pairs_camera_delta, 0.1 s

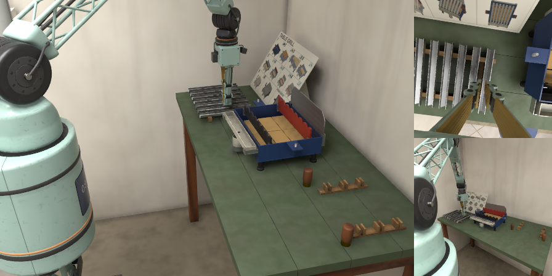R 84 -165 1747, 3 88 48, 21 46 -86, 11. Base. Camera 795, -3 -87 -49

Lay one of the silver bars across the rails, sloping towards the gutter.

position x=+0 y=+7 z=+4 rotation rx=+0.7 ry=+0.4 rz=+0.1 | base forward=+0 left=+0 turn_left=+0.0
